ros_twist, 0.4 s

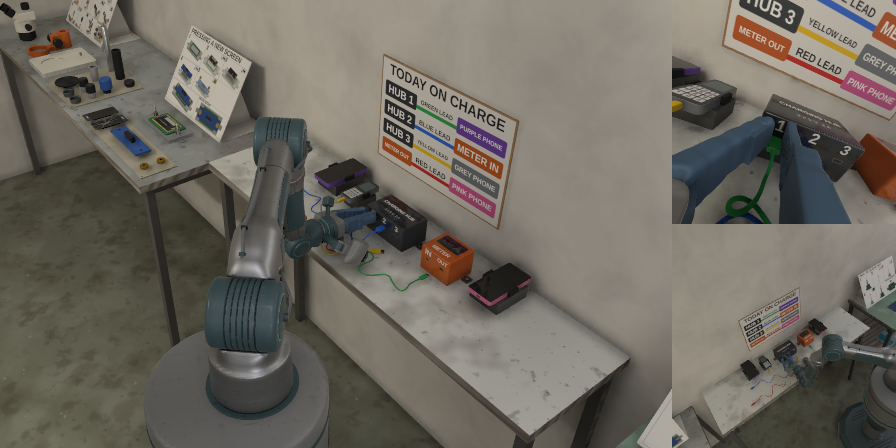R 515 524 909, 96 23 -13, 25 -96 11, 14. Base. Camera -171 -862 2024, 31 74 -59, 92 -38 1

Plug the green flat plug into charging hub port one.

twist: {linear: {x: 0.001, y: -0.002, z: 0.004}, angular: {x: 0.02, y: -0.02, z: -0.02}}
gripper: {position: 0.028}
cmd_vel: {linear: {x: 0.000, y: 0.000}, angular: {z: 0.000}}
